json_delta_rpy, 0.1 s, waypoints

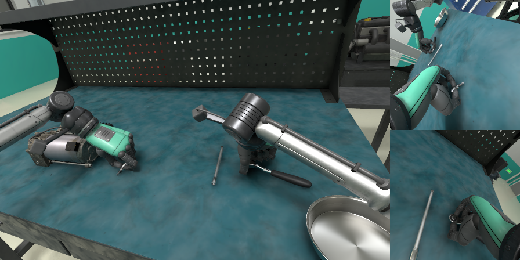R 644 59 800, 1 6 -100, 97 -26 -1, 9, tips 17 28 107, 18 60 109, 6 44 69, -10 40 61, -21 40 55. L 574 380 798, 21 -1 -98, 1 100 -1, 0, tips 18 -35 106, 19 -56 108, 7 -44 64, -10 -41 57, -21 -41 52. Head 19 13. Camera 234 31 1157, 80 32 -51, 31 -95 -10

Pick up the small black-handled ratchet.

{"right": {"position": {"x": -0.3, "y": -0.2, "z": -2.4}, "rotation": {"roll": 0.0, "pitch": 0.1, "yaw": -0.5}, "grip": 0.00, "thumb": {"thumb_x": 1.0, "thumb_y": 12.8, "thumb_z": -7.6}, "index": {"index_x": 4.1, "index_y": -20.9, "index_z": -15.8}, "middle": {"middle_x": 0.0, "middle_y": 0.0, "middle_z": -3.0}, "ring": {"ring_x": 0.0, "ring_y": 0.0, "ring_z": -2.3}, "little": {"little_x": -0.1, "little_y": -0.2, "little_z": -1.5}}, "left": {"position": {"x": 0.1, "y": -0.2, "z": -0.2}, "thumb": {"thumb_x": 1.0, "thumb_y": -11.0, "thumb_z": -5.0}, "index": {"index_x": 2.0, "index_y": 11.0, "index_z": -7.0}, "middle": {"middle_x": 0.0, "middle_y": -0.8, "middle_z": -0.9}, "ring": {"ring_x": -0.3, "ring_y": -0.3, "ring_z": -0.4}, "little": {"little_x": 0.4, "little_y": -0.3, "little_z": -1.1}}, "head": {"pan": 0.0, "tilt": 0.1}}
